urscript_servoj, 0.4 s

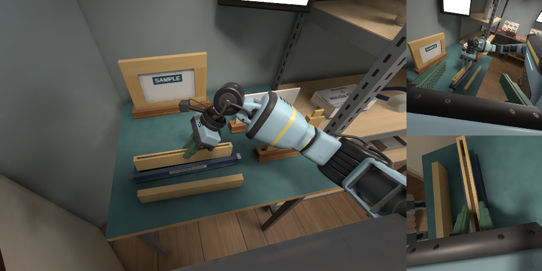R joints 80 27 -56 96 -98 80 -33, 502 -32 76, -7 57 -82, 100 1 -8, 18. L joints 8 71 54 127 -38 66 -36, 347 303 393, 33 -91 -25, -94 -34 -1, 110. Torso joints 410. Base. Head -12 49. Camera 188 -16 512, 64 -13 -76, -21 -98 0
servoj([1.3985, 0.4670, -0.9726, 1.6712, -1.7167, 1.3927, -0.5791]) # right
rq_move(213) # right
servoj([0.1374, 1.2347, 0.9401, 2.2183, -0.6671, 1.1604, -0.6364]) # left
rq_move(0) # left
set_torso([0.410])
set_base([0.000, 0.000, 0.0000])
set_head([-0.2080, 0.8601])

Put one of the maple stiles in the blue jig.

servoj([1.3643, 0.5104, -0.9745, 1.7463, -1.7753, 1.3407, -0.5875]) # right
rq_move(255) # right
